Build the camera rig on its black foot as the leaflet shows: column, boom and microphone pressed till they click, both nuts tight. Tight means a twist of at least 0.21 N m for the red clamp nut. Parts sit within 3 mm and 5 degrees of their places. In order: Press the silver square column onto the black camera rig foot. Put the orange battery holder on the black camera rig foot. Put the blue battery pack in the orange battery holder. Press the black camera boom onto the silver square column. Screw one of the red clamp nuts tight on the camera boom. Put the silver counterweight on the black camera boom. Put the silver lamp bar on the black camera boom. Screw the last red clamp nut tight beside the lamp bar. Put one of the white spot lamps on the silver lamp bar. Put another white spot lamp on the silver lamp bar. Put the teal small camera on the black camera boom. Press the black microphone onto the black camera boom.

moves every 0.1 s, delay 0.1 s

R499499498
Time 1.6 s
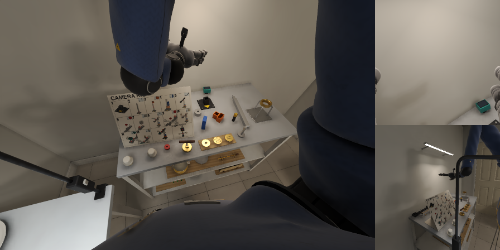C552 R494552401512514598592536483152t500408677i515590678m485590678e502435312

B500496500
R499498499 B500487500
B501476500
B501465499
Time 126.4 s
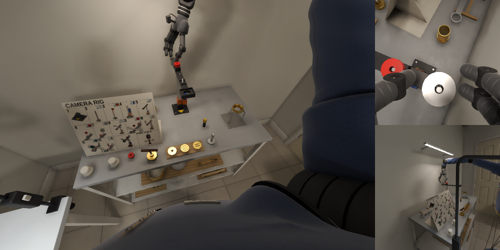C552 R472574432465591476443500582060t500458676i515540678m485541678e581490373

R457504466501490499500
R455506466502482498500
R456506468503475498500e442484499
R455506469503470497500e433479493
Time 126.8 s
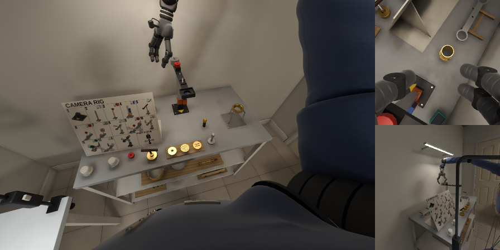C552 R455577420473592473427499569060t500458676i515540678m485541678e563486373

R456507469504468497500e428480490
R456509471505467498500e426482486
R457511474505467498500e425485482
R456514477505466499500e424489479
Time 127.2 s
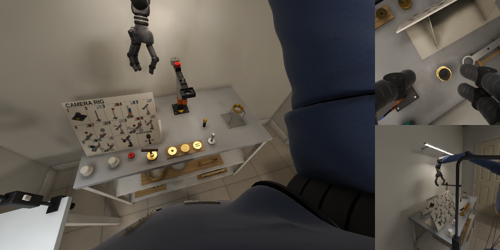C552 R437581407491595470403499526060t500458676i515540678m485541678e532477367

R455518483505466500500e425493476
R459524495506465500500e427501476
R463528506506465501500
R467533514506465502500e445523488
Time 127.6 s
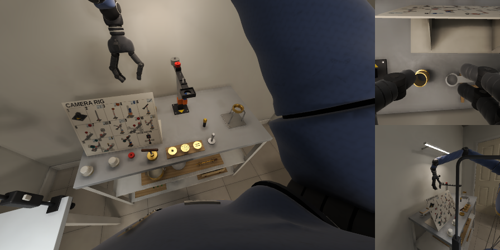C552 R419591403506597476404500473060t500458676i515540678m485541678e501476357

R470537516506464503500e456535498
R470541511505464504500e467541505
R469542504505464505500e474539507
R468542498505464505500e481540509
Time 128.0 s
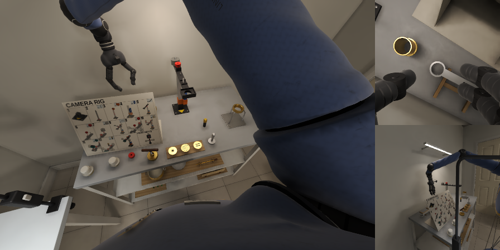C552 R406608409511599487431498427060t500458676i515540678m485541678e485491356

R467542494504465506500e486541511
R468542493503465506500e488542511
R469543493503464506500e490544511
R470541493502466506500e492546511
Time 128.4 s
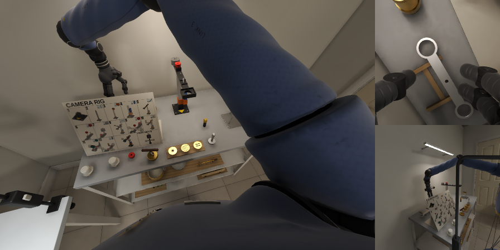C552 R391626408508600497480499402060t500458676i515540678m485541678e479508360

R473538493501469506500e494544510
R480528495500476505500e494534506
R488518496500485504500e497524505
R495508498501493502500e501515504
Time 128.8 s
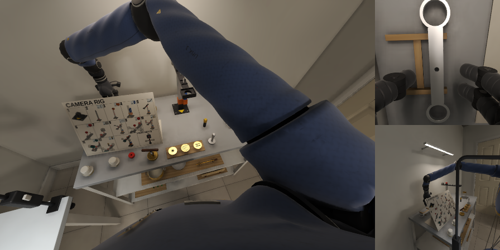C552 R381641405501600499521499402060t500458676i515540678m485541678e476521362

R500502499501498501500e500508502
hold
hold
hold
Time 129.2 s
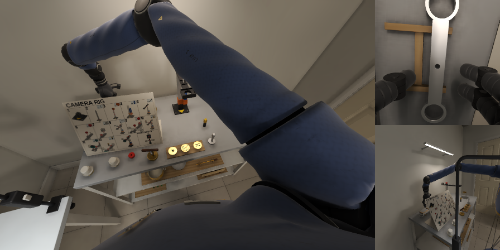C552 R380643405500600500525500403060t500458676i515540678m485541678e477522363

hold
R501499500
hold
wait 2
R502507499t500505500i500495500m500495500
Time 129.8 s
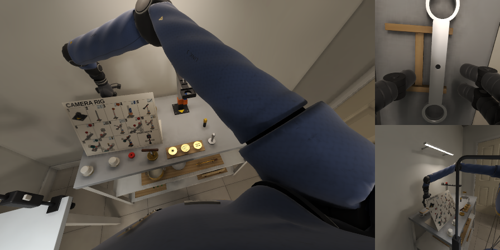C552 R380643406500600500525500403060t500458676i515540678m485541678e477523363

R502517499
R501524499t500505500i500495500m500495500
R501526499t500505500i500495500m500495500
R501520498t500505500i500495500m500495500e500525504
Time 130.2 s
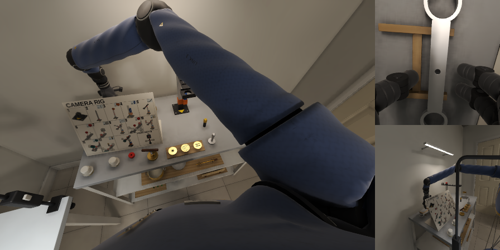C552 R381653406500600500525500403048t500464676i515534678m485535678e476529364

R501510499t500505500i500495500m500495500e502519504
R501503499t500505500i500495500m500495500e499512501
Rt500504500i500495500m500495500
Rt500504500i500495500m500495500
